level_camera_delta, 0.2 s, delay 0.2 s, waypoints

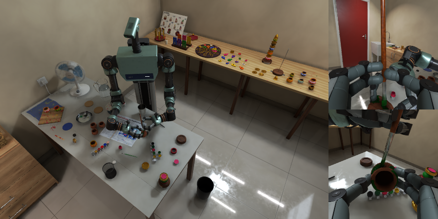R -214 1187 897, 94 30 -14, -7 -22 -97, 37, tips 0 -26 145, 12 27 146, -12 28 147. L -202 1095 892, -91 -2 -42, -42 -2 91, 1, tips 0 10 129, 12 -8 131, -12 -7 130. Base. Camera 1377, -3 72 69, 100 3 0

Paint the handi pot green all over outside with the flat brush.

R500499500475492503486t500514496i500488497m500487497 L496497497499500500499t500484488i500516489m500511493 B500499500
